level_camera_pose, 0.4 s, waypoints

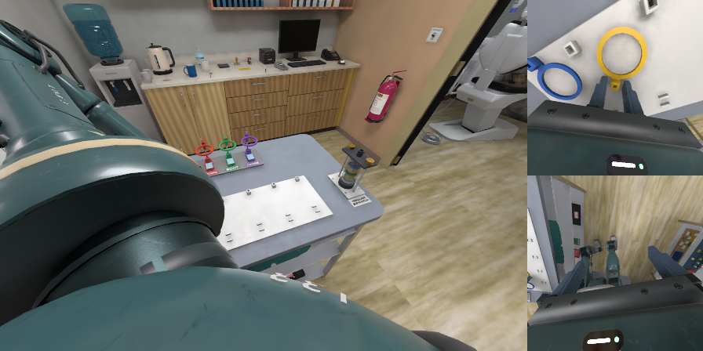R 388 186 -23, 0 100 0, 69 0 -72, 110. L -207 517 319, 0 100 0, 95 0 -31, 27. Base. Head 46 44. Camera 545, 0 69 72, 100 0 0
R597547244500600500569500428110 L448629330500600500595500469027 B500500500 E500500

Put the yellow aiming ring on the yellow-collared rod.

L448629330500600499595500469007
